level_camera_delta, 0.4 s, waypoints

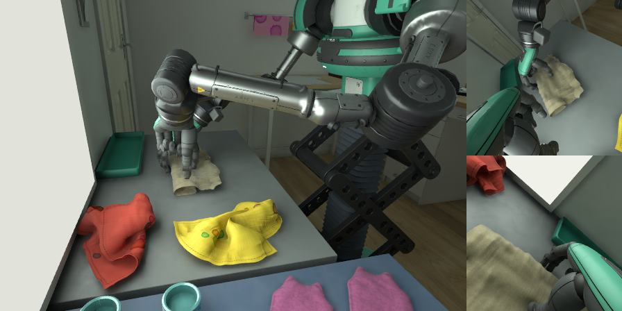R -143 347 735, -1 100 1, -97 -1 -26, 58, tips 15 10 124, 24 84 125, 6 83 125, -10 40 66, -22 39 60. L -93 253 536, 1 100 0, 24 0 -97, 25, tips 15 -19 124, 15 -74 125, 6 -43 74, -10 -40 66, -21 -39 59. Base. Camera 1089, 1 39 92, 100 -2 0

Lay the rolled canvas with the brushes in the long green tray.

R499503500500500500501t500500500i500500501m500500500r500500499l500500499 L500500500500500500501t500500500i500500500m500500500r500500500l499500499 B500500500
